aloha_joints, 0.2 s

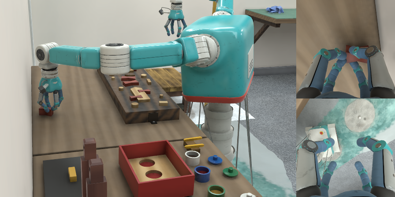R joints 105 107 -80 131 -65 93 8, 342 -382 181, -1 -1 -100, -79 -61 2, 60, tips 0 -36 123, 36 0 123, 0 37 123, -37 0 124. L joints 74 72 -68 73 -87 85 76, 569 465 29, 0 0 -100, 51 86 0, 11, tips 0 18 122, 7 0 117, 0 -6 118, -20 0 123. Torso joints 314. Base. Camera -213 1623 599, 31 -88 -36, -94 -34 3
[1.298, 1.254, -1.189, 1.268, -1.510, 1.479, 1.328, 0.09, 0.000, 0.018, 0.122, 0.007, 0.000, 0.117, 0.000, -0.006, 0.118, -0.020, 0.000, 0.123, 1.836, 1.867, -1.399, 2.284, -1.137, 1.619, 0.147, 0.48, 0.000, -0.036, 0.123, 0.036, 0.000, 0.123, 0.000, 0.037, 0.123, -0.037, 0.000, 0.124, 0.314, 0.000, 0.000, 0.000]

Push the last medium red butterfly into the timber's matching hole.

[1.285, 1.289, -1.184, 1.360, -1.506, 1.472, 1.378, 0.00, -0.001, -0.010, 0.103, -0.009, 0.003, 0.106, -0.003, 0.011, 0.105, 0.019, 0.003, 0.091, 1.836, 1.867, -1.399, 2.284, -1.137, 1.619, 0.147, 0.47, 0.000, -0.037, 0.123, 0.037, 0.000, 0.124, 0.000, 0.037, 0.123, -0.037, 0.000, 0.123, 0.314, 0.000, 0.000, 0.000]
